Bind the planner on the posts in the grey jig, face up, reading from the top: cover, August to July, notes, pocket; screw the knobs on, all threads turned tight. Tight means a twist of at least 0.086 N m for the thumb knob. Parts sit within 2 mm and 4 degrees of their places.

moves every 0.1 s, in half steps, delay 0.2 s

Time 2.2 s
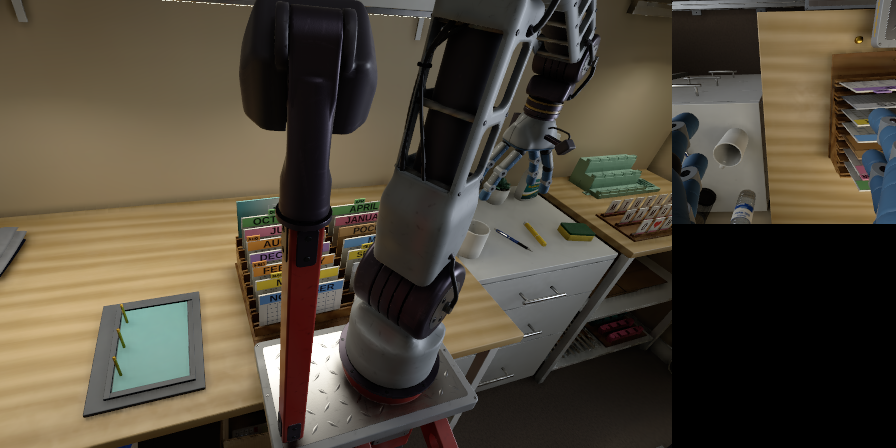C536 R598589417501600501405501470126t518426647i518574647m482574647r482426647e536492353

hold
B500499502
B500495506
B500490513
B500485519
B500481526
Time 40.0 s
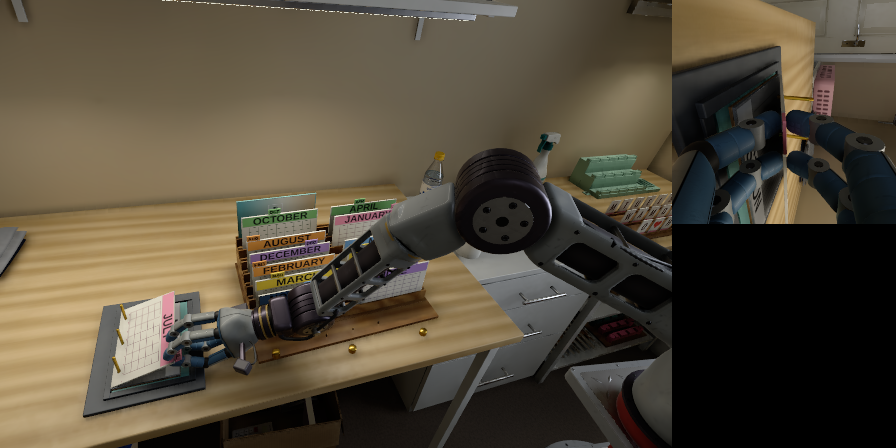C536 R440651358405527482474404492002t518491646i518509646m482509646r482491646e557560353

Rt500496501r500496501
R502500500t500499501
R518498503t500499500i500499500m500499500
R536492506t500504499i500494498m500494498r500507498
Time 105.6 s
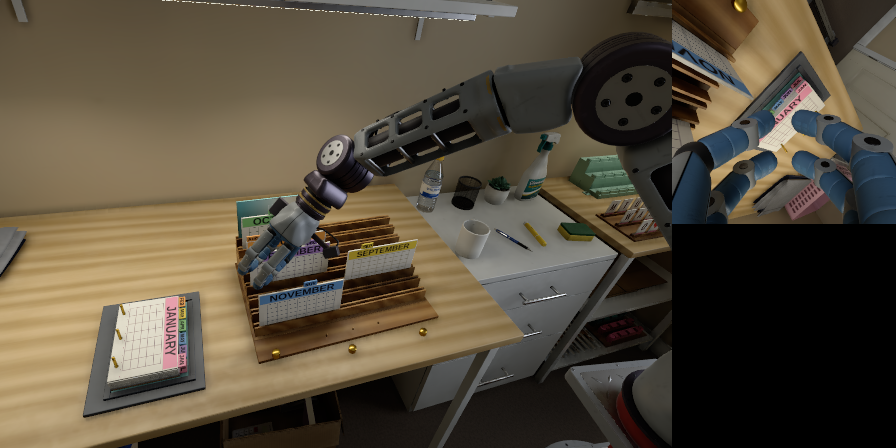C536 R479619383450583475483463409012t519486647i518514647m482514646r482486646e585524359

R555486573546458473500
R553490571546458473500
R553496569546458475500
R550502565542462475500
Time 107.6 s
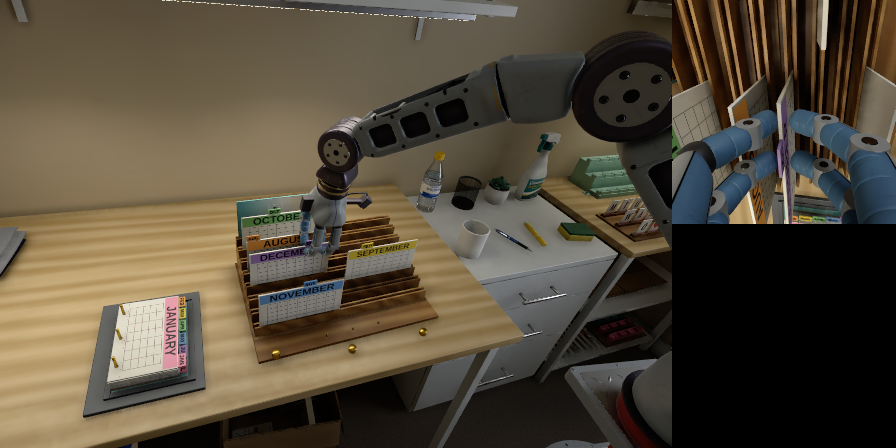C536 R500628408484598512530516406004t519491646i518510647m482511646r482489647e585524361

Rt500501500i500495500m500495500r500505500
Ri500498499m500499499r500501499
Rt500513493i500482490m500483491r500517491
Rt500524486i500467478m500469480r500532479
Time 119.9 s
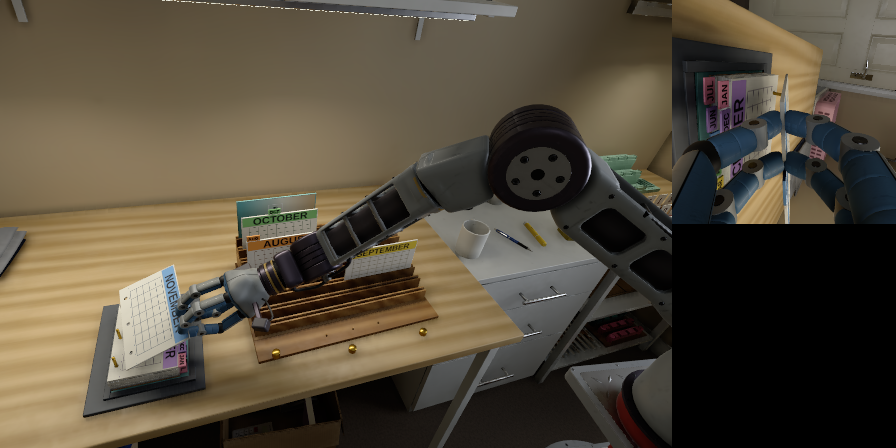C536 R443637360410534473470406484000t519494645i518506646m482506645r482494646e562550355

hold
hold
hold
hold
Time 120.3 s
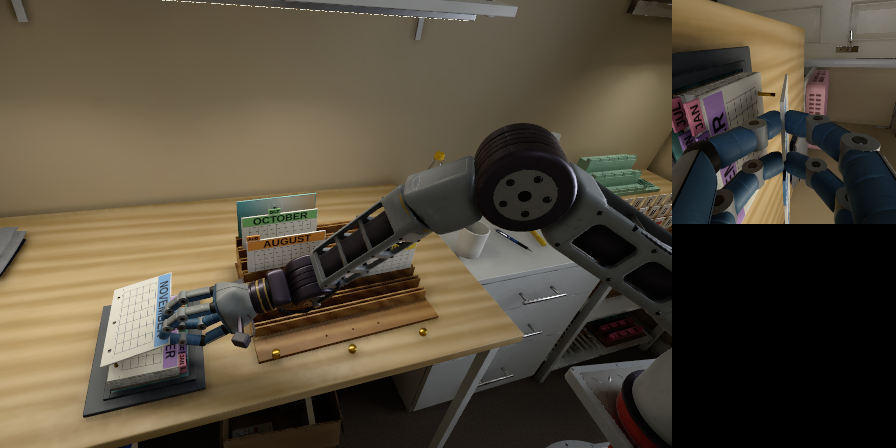C536 R440638359407528478473404492000t519494645i518506646m482506645r482494646e561552354

R502506500
R504512500498500502500
R502516500
R500514500
R500512500t499527482
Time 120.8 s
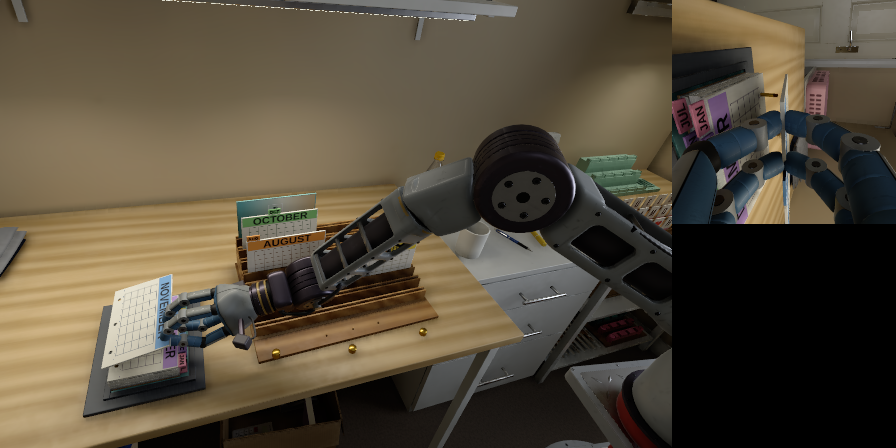C536 R440640359406527478474404493000t519494645i518506646m482506645r482494646e560554354

R500512500
R500514500
R500514498
R500512500
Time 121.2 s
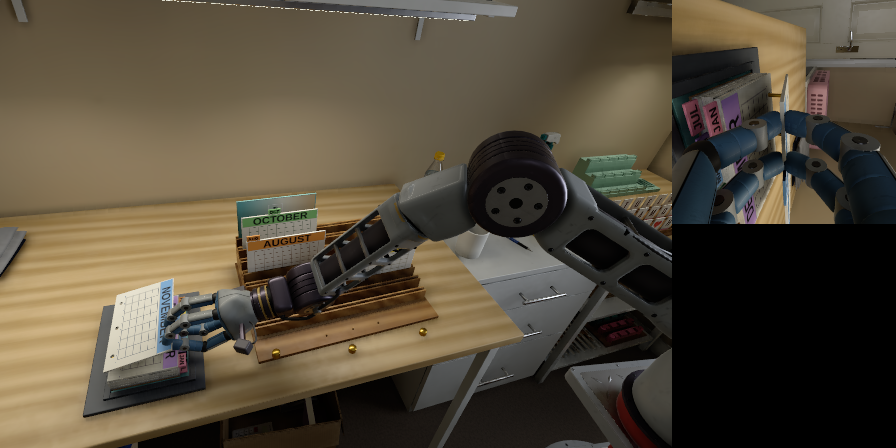C536 R440642359406527478474404493000t518494645i518506646m482506645r482494646e559556354

R500512500
R500510500
hold
hold
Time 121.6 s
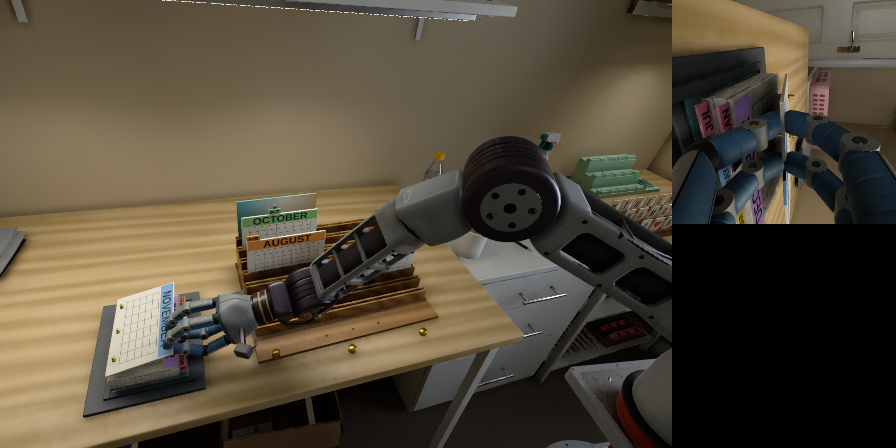C536 R440645359406527478474404493000t518494645i518506646m482506645r482494646e558557354

Rt500521488i500469480m500470480r500532479
Rt500508497i500488495m500489495r500512495
Rt500499500i500500501m500500501r500500501
Ri500500499m500500499r500499500
Rt500500499i500500499m500500499
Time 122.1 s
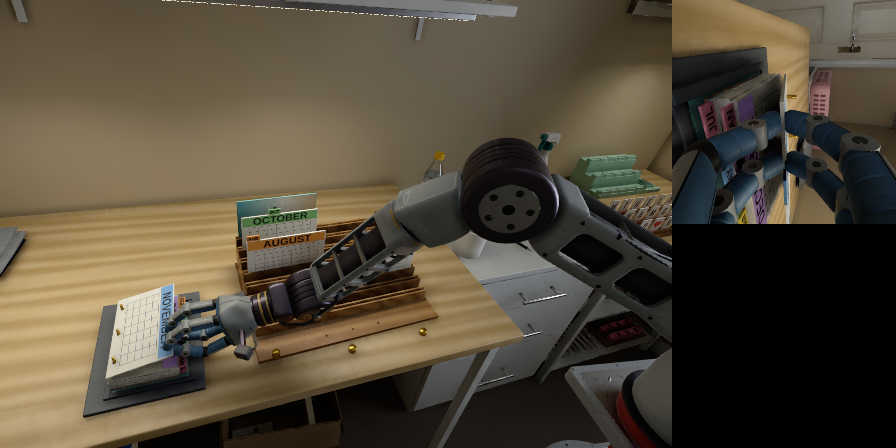C536 R440645359406527478474404493000t518492646i518507647m482508647r482492647e558557354

Rt500500499i500500499m500500499r500500499
Rt500498499i500502499m500502499r500498499
Rt500497499i500503499m500503499r500497499
Rt500497500m500502500
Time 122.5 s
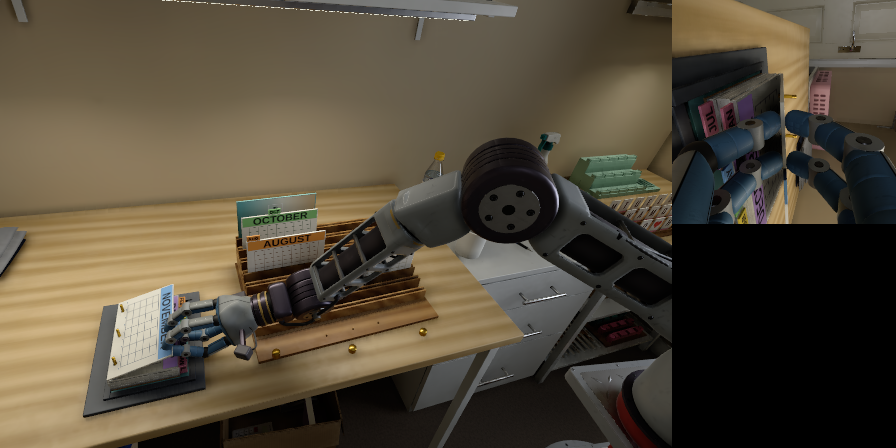C536 R440645359406527478474404493002t518490645i518509646m482509646r482491646e558557354

Rt500499500i500501500r500499500
R502500500
R520498505
R539492511502498498500
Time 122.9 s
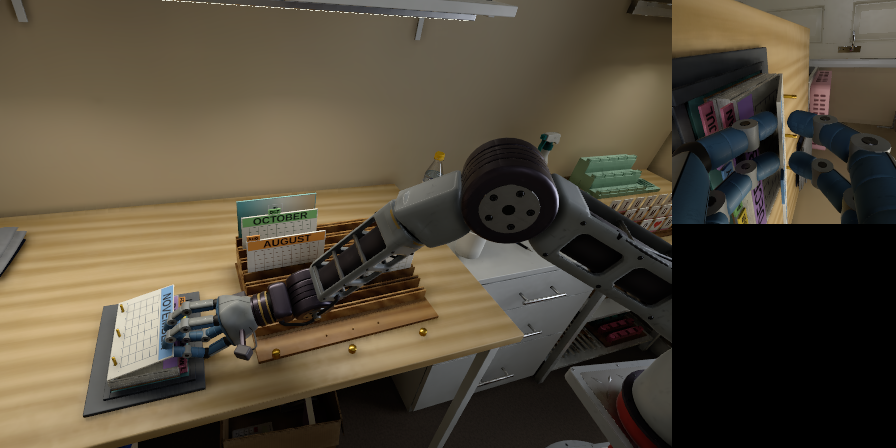C536 R440645359406527478474404493007t518488645i518511645m482511646r482488646e558557354

R547474521506492496500
R550460531514486493500t500501500
R551450549527474486500t500500501i500503501m500502500r500498500
R550448561539464481500t500499502m500502501
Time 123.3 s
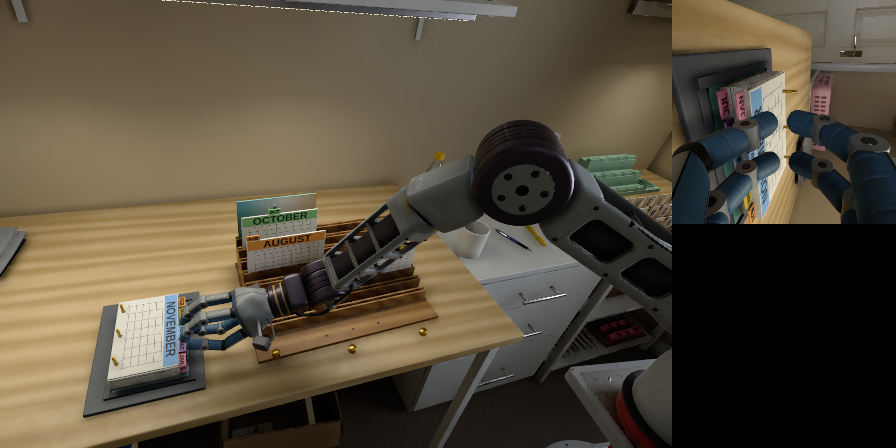C536 R450641363408531474472405486006t518488645i518510645m482511646r482489646e564549358

R549448567543462479500t500498501m500502501r500498501
R544452565545462477500
R545450567546462475500t500499500m500501500
R545450567548462475500i500501500
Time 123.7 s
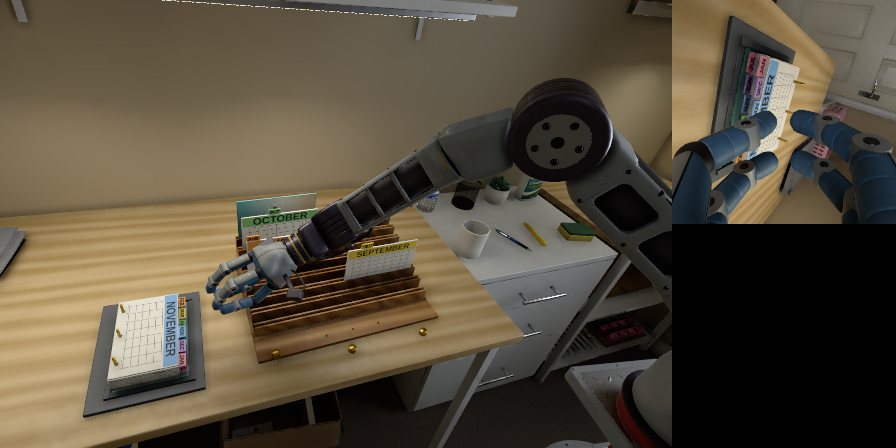C536 R462629378425556464467422446011t518487646i518513646m482513647r482486647e574537365

R545450569549462477500
R547452569551462477500
R547454571552462474500
R545458571552462474500
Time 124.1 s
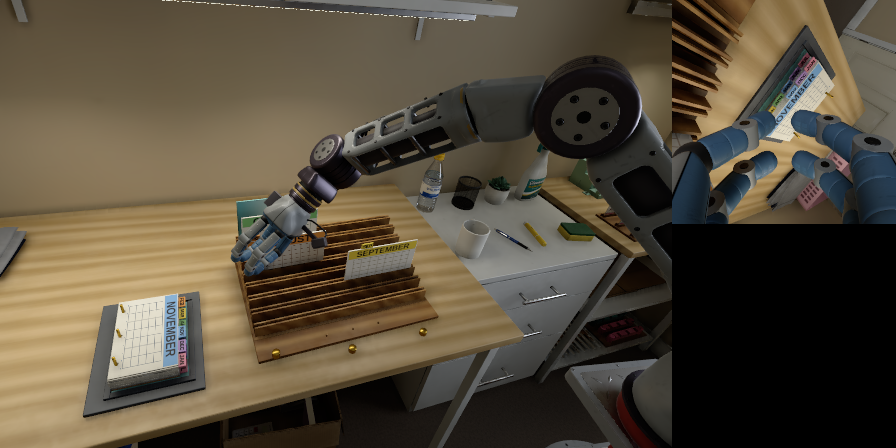C536 R472621391443577470475449418012t518486646i518514646m482514646r482486647e581531367

R545464573550464475500
R543470575550464475500
R541480577552462474500
R539486578552462474500
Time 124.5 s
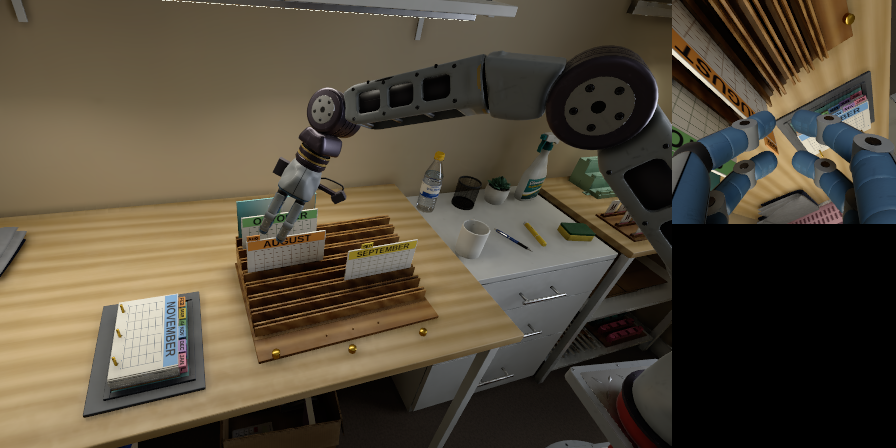C536 R482613407465593490494487401012t518486646i518514646m482514646r482486647e583529367

R535488576548464475500
R531492572545468477500
R524504555535476482500
R514510535523484488500
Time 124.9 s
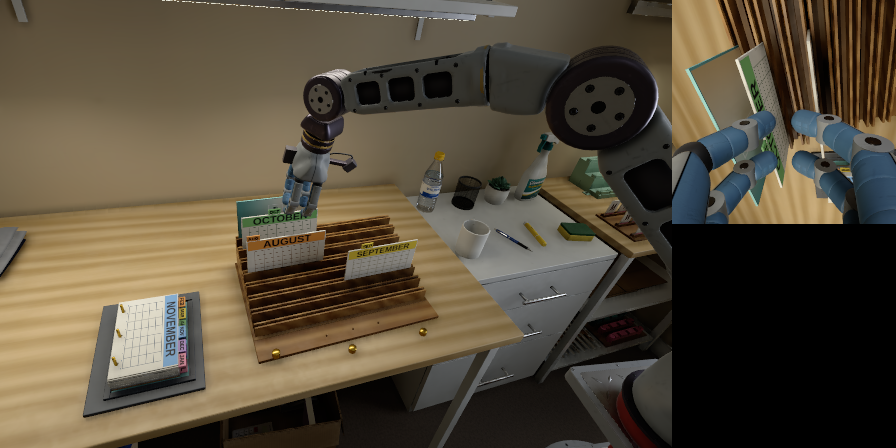C536 R491611424481597517521521404012t518486646i518514646m482514646r482486647e582530367

R505510518514492493500
hold
hold
R500514500
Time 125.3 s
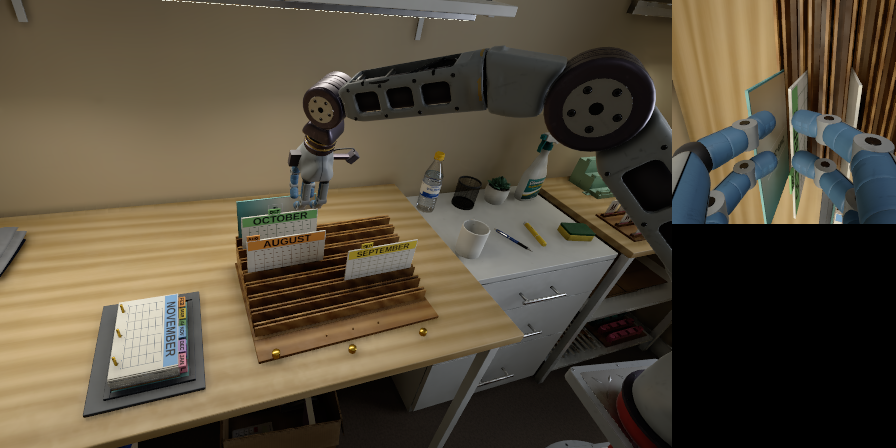C536 R493612429485595527529530409012t518486646i518514646m482514646r482486647e582530366

R500528498
R498532498
R500526500500498500500
R500522500
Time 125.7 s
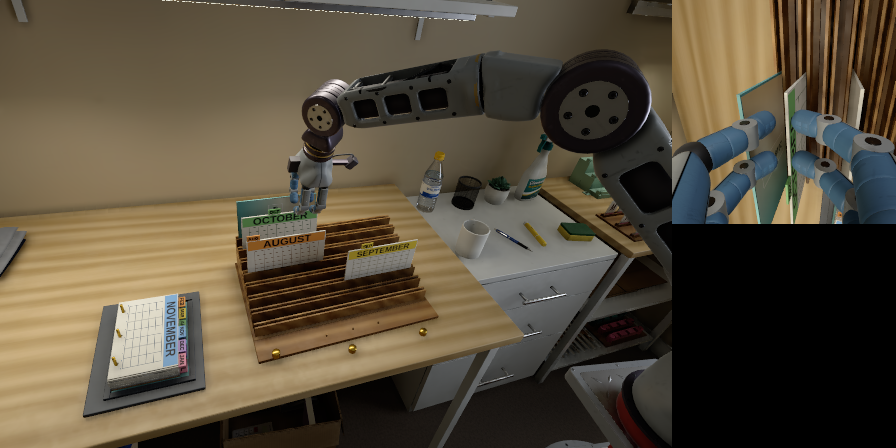C536 R493617429485595527529530409012t518486646i518514646m482514646r482486647e581531367

R500518500t500501500i500499500m500499500r500502500
R500512500t500504500i500496500m500496500r500505500
Rt500504500r500505500
R500500500t500504500i500496500m500495500r500506500
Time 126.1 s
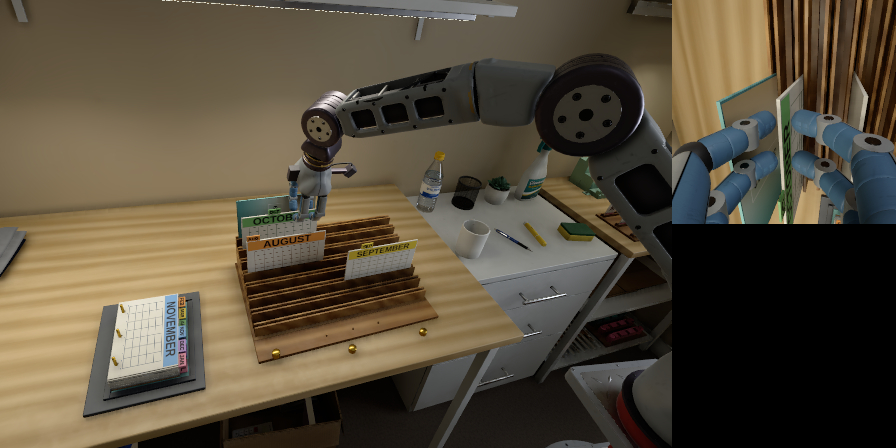C536 R493621429485595527530530409009t518488646i518513646m482513646r482488647e580532367

Rt500504500i500495500m500495500r500506500
Rt500504500m500495500
Rt501500500i500499500m500499500r500502499
Rt500511494i500483491m500483491r500519490
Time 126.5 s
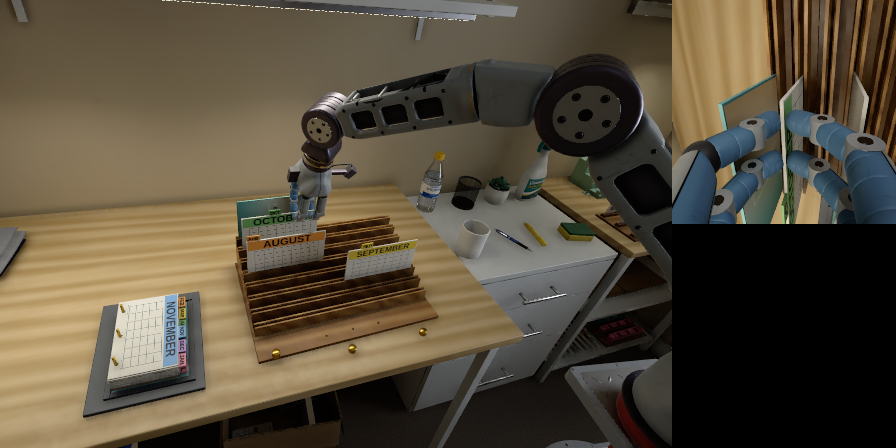C536 R493620429485595527530530409001t518492647i518509647m482509647r482492648e580532367

Rt500522487i500468480m500468479r500534478
Rt500529480i500460469m500459468r500542466
R500496500i500461471
R500480500m500461470r500541467
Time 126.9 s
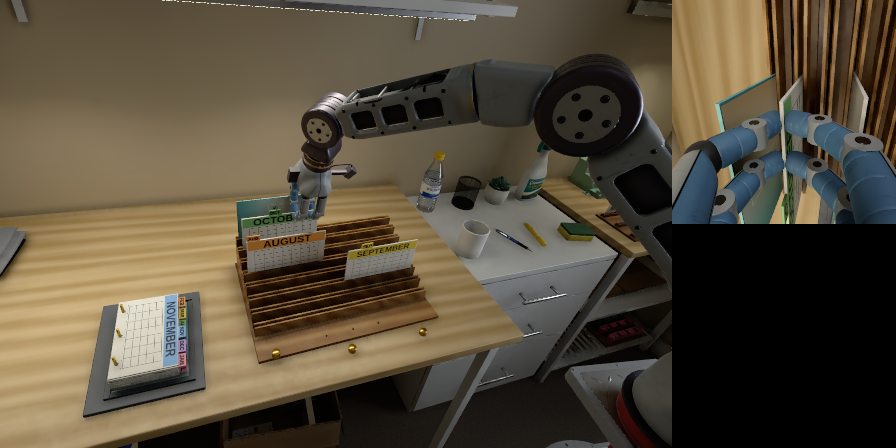C536 R493621429485595526530530409000t519494645i518507645m482507645r482494646e580532367

R500462500t500527482m500461471r500541468
R498448502
R496438502498502502500
R488420501495508508500
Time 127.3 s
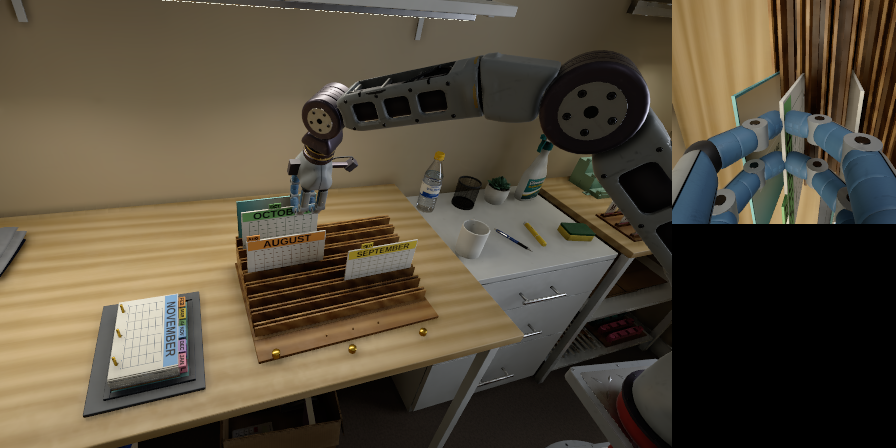C536 R493612429485595526530530409000t519494645i518507645m482507645r482495646e581531366

R480408495487512517500
R465404486476520530500
R454410475466528538500
R449442457458530537500
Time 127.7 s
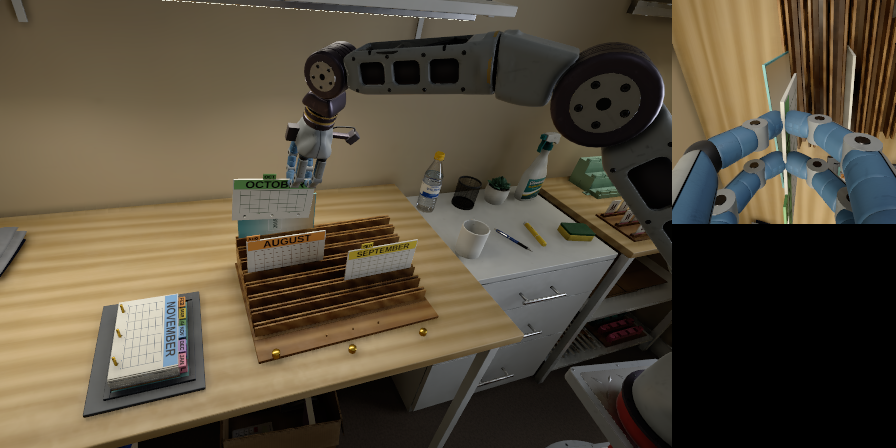C536 R487592427472594516514521403000t519494645i518507645m482507645r482495646e584528367

R448480441452530535500
R447520429448530532500
R447544421446530528500
R444568418443530524500
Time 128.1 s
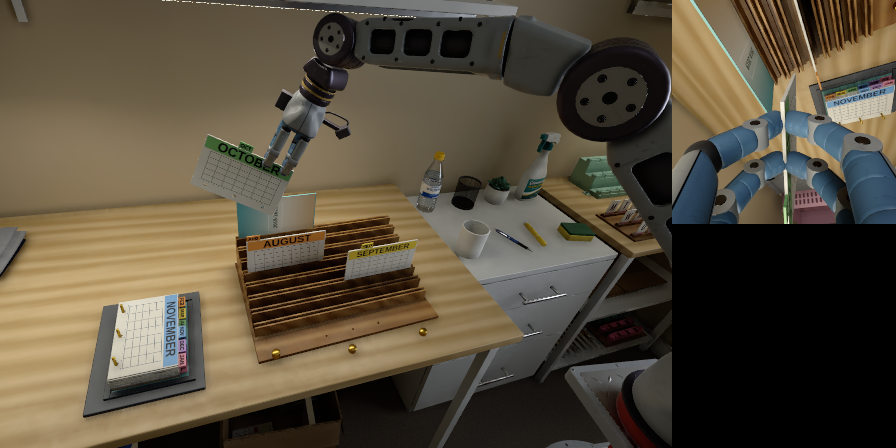C536 R476588415452588496493491401000t519494645i518507645m482507645r482495646e586527367

R446578415443530524500
R446586413443532524500
R446588413443532522500
R446590413445532520500
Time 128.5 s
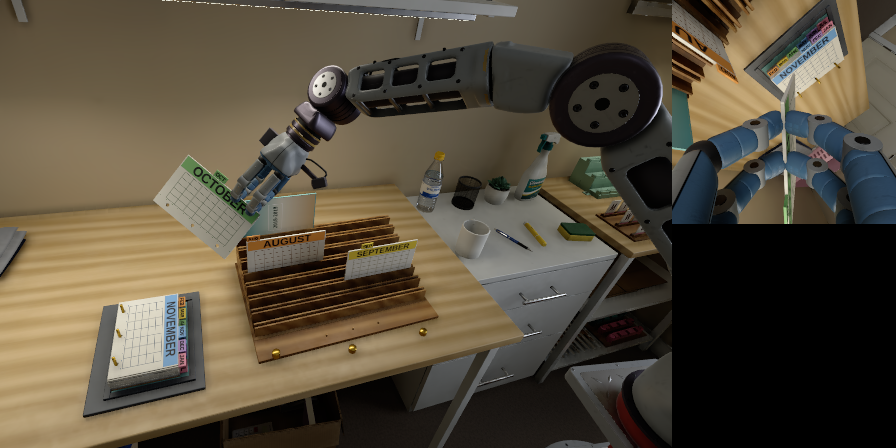C536 R464603396434571475477449417000t519494645i518507645m482507645r482495646e582530366

R446590411445534518500
R448588411447534518500
R450588413449534515500
R452584417453534515500
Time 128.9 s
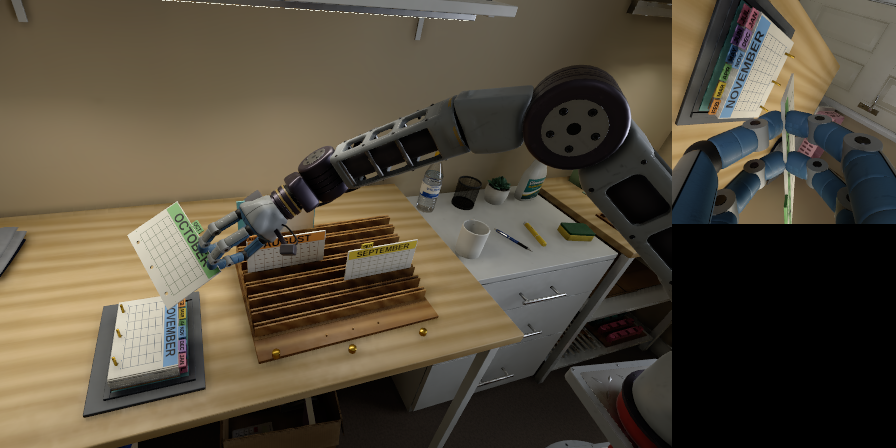C536 R451620377419549468470418451000t519495645i518507645m482507645r482495646e573538363

R457578423457532515500
R470562440467526512500
R481544459476518508500
R491522479488510503500
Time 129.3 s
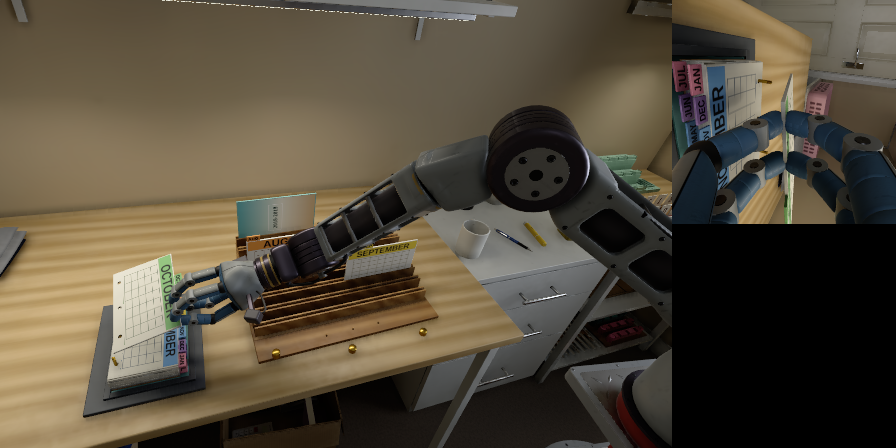C536 R441635362408531475472405486000t519495645i518507645m482507645r482495646e563550356

R497508492
hold
hold
hold
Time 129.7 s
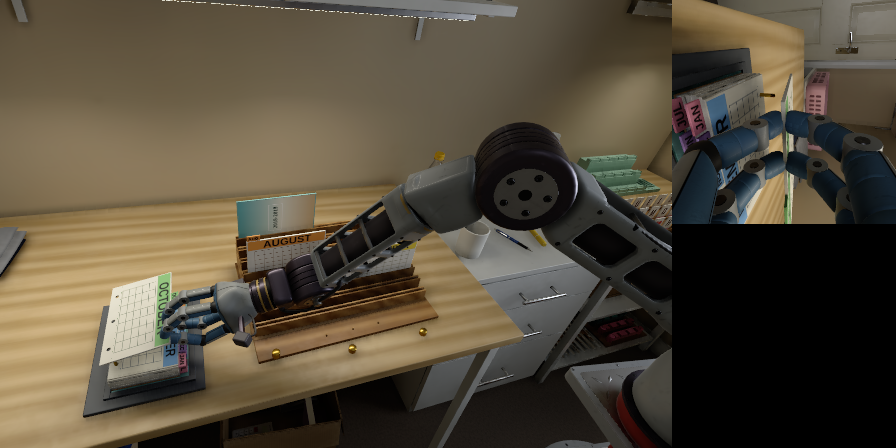C536 R440638359407528477473404492000t519495645i518507645m482507645r482495646e561552354

hold
R500508500502500496500
R500514500503500492500
R500514500
R500514500
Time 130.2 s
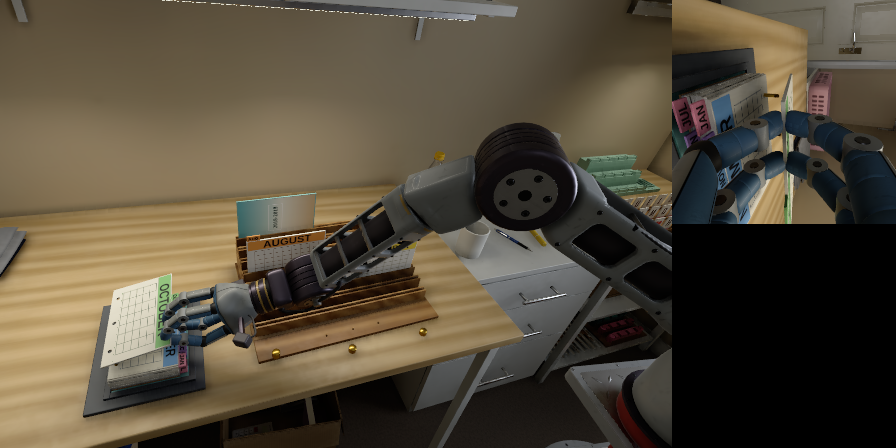C536 R440640359408532478469405491000t519495645i518507645m482507645r482495646e561552354

R500514500
R500510500
R502510500
R502512500
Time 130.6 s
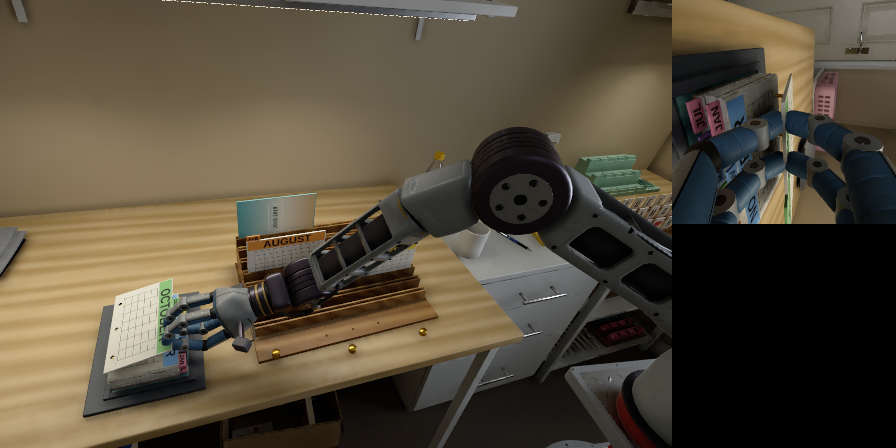C536 R440642359408532478469405491000t519495645i518507645m482507645r482495646e560554354

R500512500
R500512500
R500508500
hold
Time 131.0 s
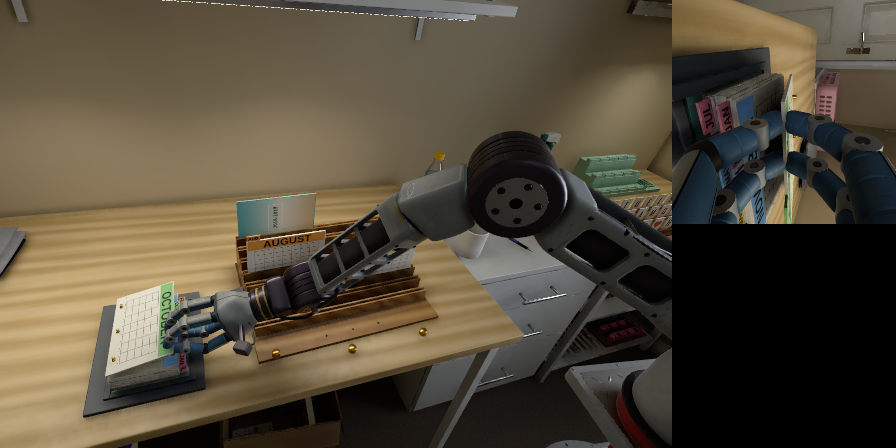C536 R440645359408532478469405491000t519495645i518507645m482507645r482495646e559555354

R500500500500500498500
hold
hold
Rt499520488i501469480m501468480r501533478
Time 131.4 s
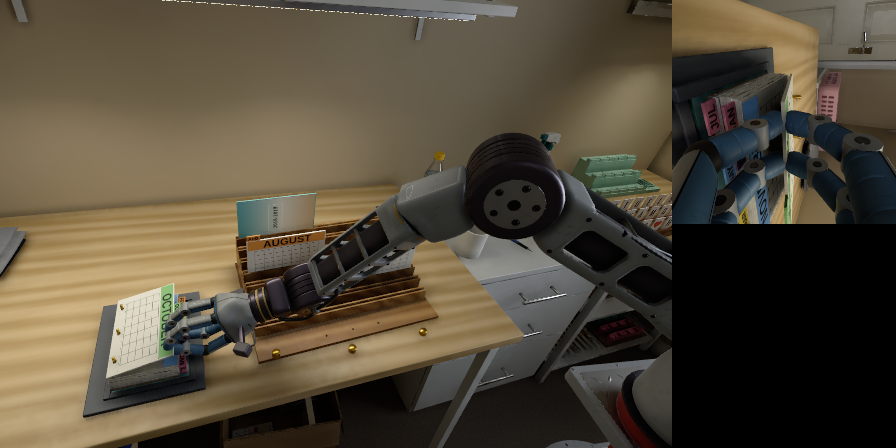C536 R440645359408533478468406491000t519495645i518507645m482507645r482495646e559555354

Rt500507497i500488495m500488495r500513494
Rt500499500i500500501m500499500r500500501
Ri500500499m500500499r500499500
Rt500500499i500500499m500500499
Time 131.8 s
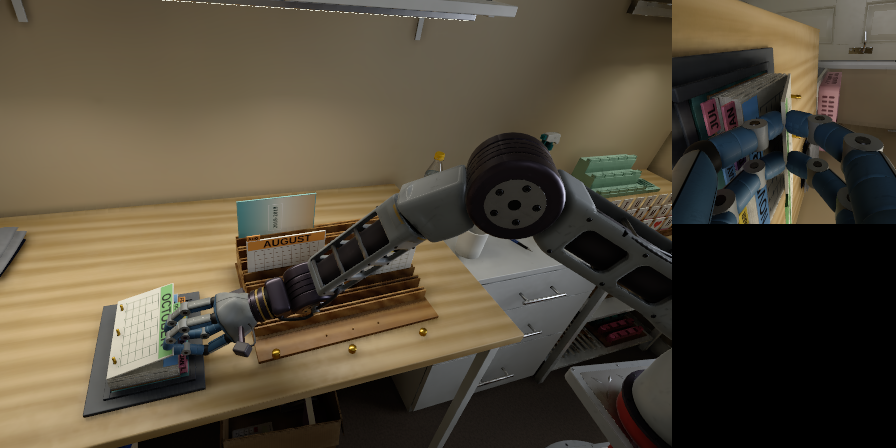C536 R440645359408533478468406491000t519493646i518508646m482508646r482494647e559555354

Rt500500499i500500499m500500499r500500499
Rt500498499i500502499m500502499r500498499
Rt500497499i500503499m500503499r500497499
Rt500497500
Rt500499500i500501500m500501500
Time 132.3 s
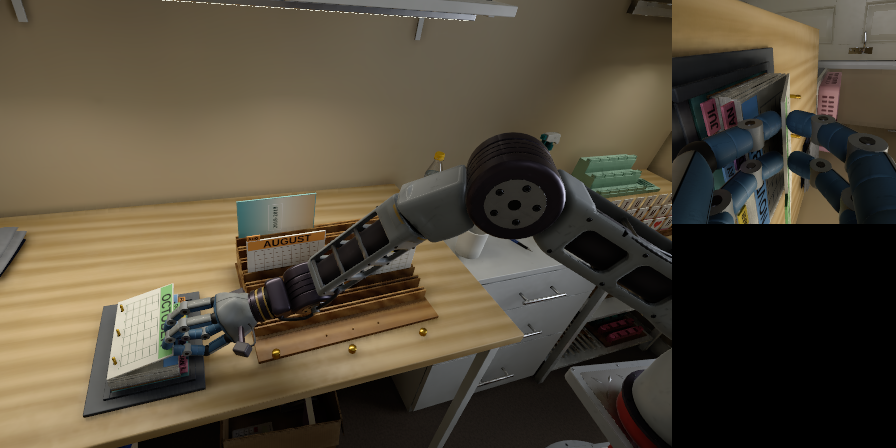C536 R440645359408533478468406491005t519490644i518511645m482511645r482490646e559555354

R504500500t500501500
R520498505t500501500
R537492510r500501500
R551478515502498498500
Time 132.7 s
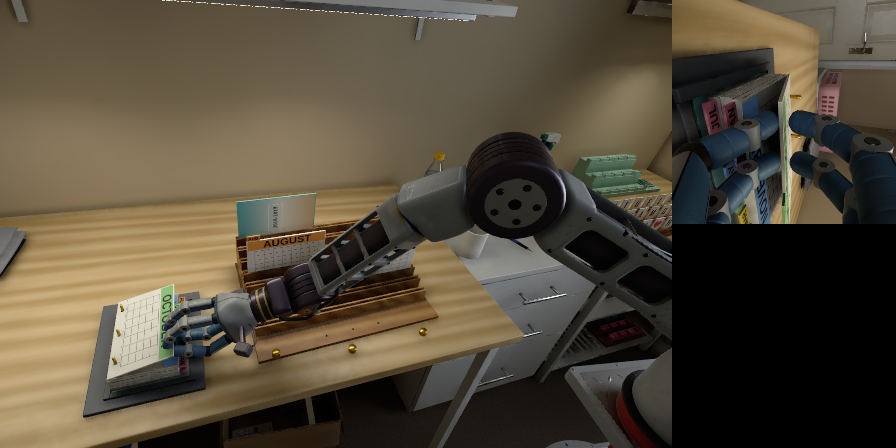C536 R442645359408533478468406491006t519490645i518512645m482512645r482489646e560554354

R561462520506492496500t500499501i500501501m500501501r500497501
R581452537515480489500t500498501i500502501
R595452548525468480500t500497501m500502501
R602454555534460476500
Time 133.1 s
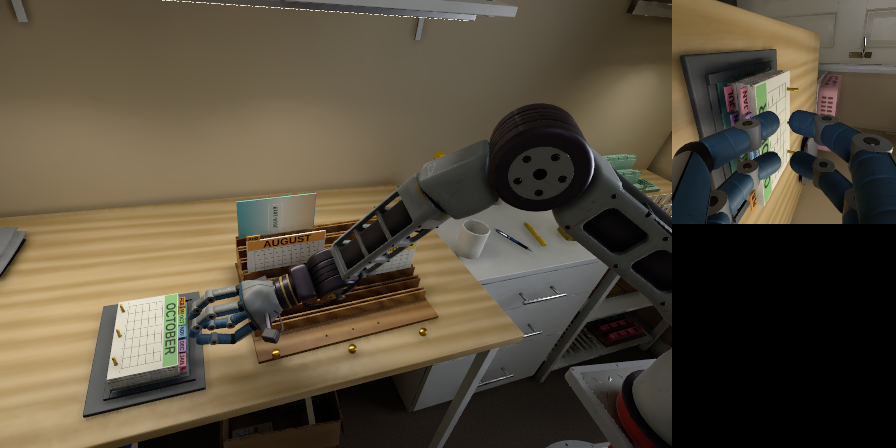C536 R456638364411538473466408483008t519489645i518512646m482513646r482488646e568542358

R602458559538458473500t500498501i500501501r500499500
R606462561540456475500
R610464561542454475500
R612466561544454475500
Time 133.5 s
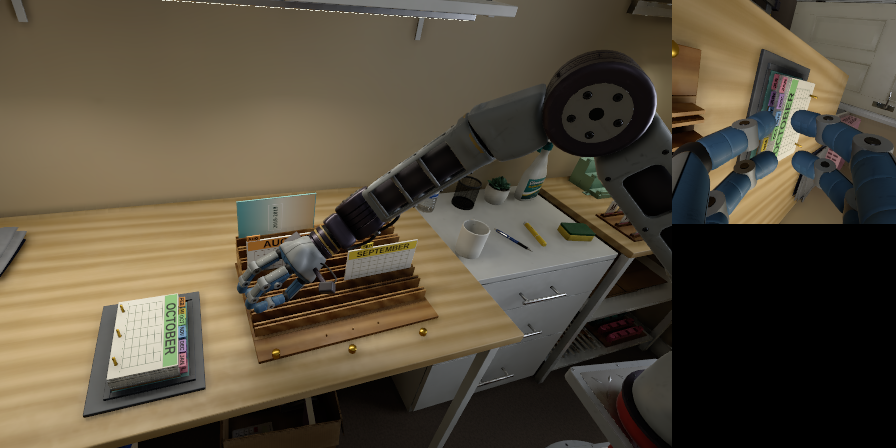C536 R479630376429561463461424448012t519486646i518514647m482514646r482486647e583527365

R612468561544454475500
R610474561545454477500
R610476563545454477500
R610480563547454479500
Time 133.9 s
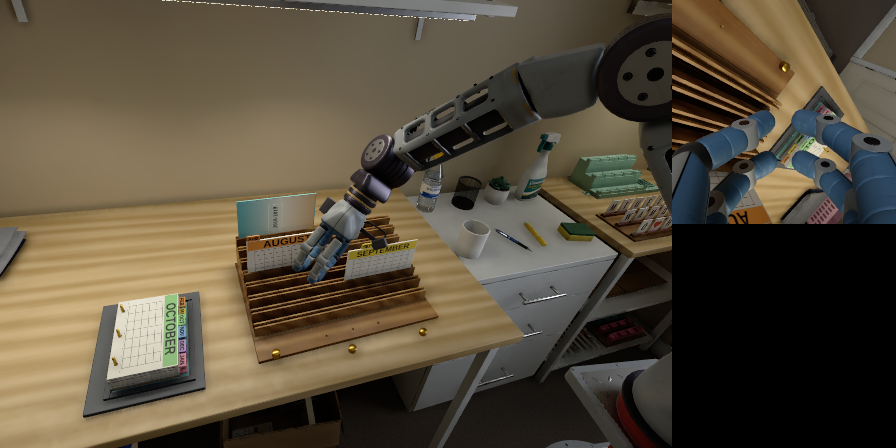C536 R504624389453582468474452416012t519486647i518514647m482514646r482486647e596517365

R610484563547454479500
R611486565547454479500
R609490565547456479500
R605494565545458479500
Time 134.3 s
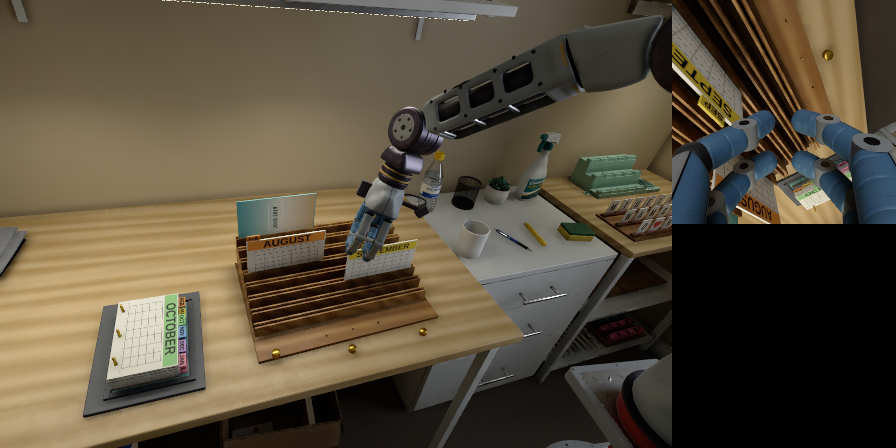C536 R529620403474596486500486401012t519486647i518514647m482514646r482486647e607509362

R594500560541462481500
R569508546531470486500
R542514529521480491500
R521512515
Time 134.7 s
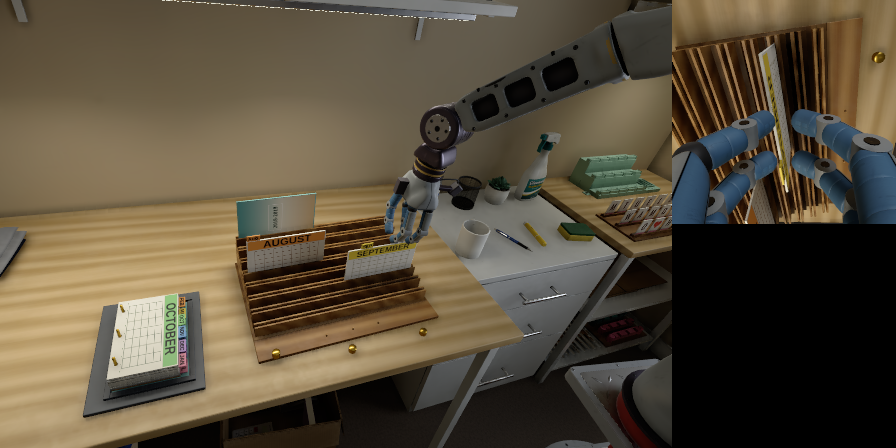C536 R549620416487599509527512404012t519486647i518514647m482514646r482486647e615504359

R506504506504498498500
hold
hold
R500514502
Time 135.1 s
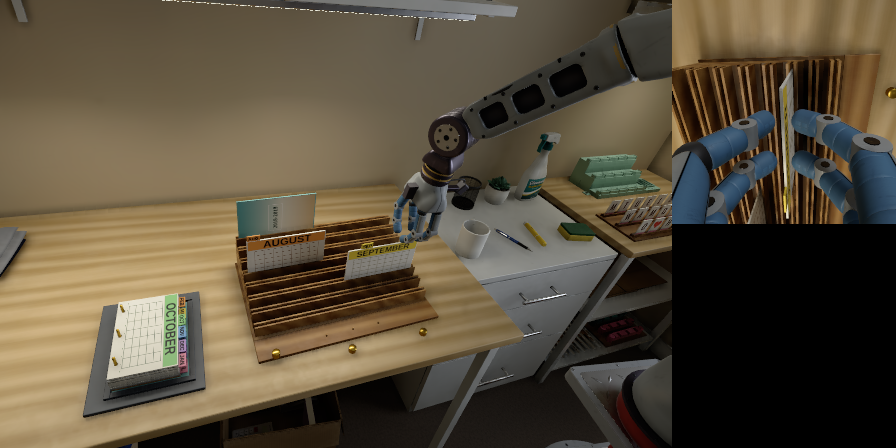C536 R551622418489598513531516406012t519486647i518514647m482514646r482486647e615504359

R500528504
R500530504
R500522502
R500520500
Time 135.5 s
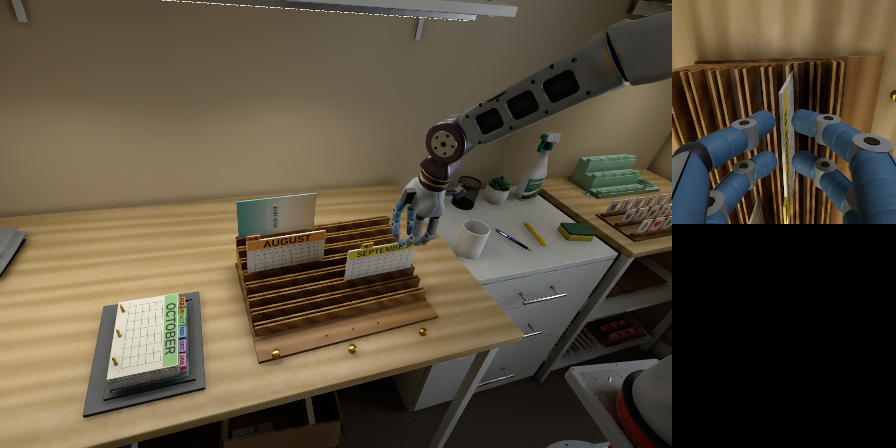C536 R551627419489599513531516406012t519486647i518514647m482514646r482486647e613506360

R500518500t500502500i500498500m500499500r500502500
R500510500t500505500i500495500m500496500r500505500
Ri500494500r500505500
Rt500505500i500494500m500496500r500505500
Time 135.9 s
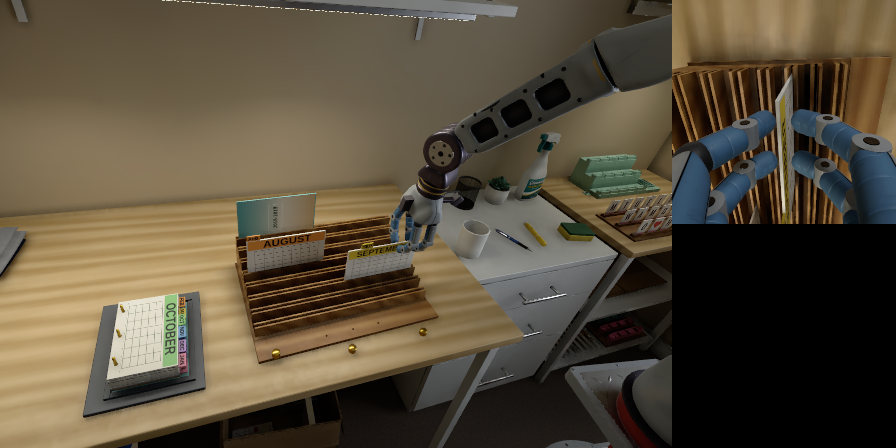C536 R551630419489599513531516406008t519488647i518512647m482513646r482488647e612507362

Rt500505500i500494500m500495500r500505500
Rt500503500i500499500r500505500
Rt500501500i500497499m500499500r500502500
Rt500512494i500480490m500483492r500518491
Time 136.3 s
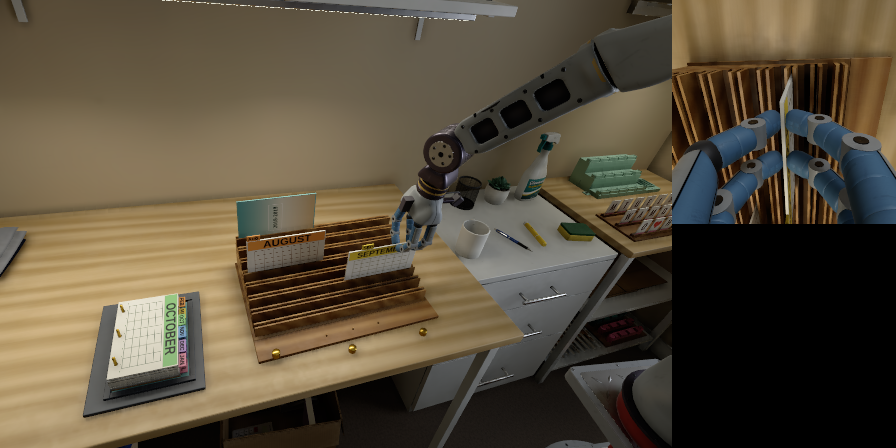C536 R551630419489598513531516406000t519493647i518507647m482508647r482493647e612507362

Rt500523486i500465477m500468479r500532478
Rt500531479i500457466m500459469r500541467
R500498502m500461470
R500484502t500529480i500459468
R500468500r500540469
R498452500
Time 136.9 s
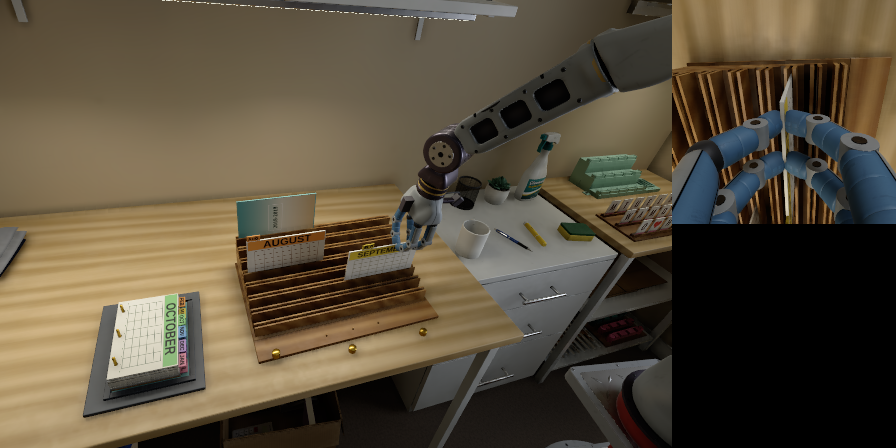C536 R552629419489599513531516406000t519494646i518506646m482507645r482494646e612507361

R492446497498502500500
R467460482490512505500
R435486464479522509500
R410508450469528512500
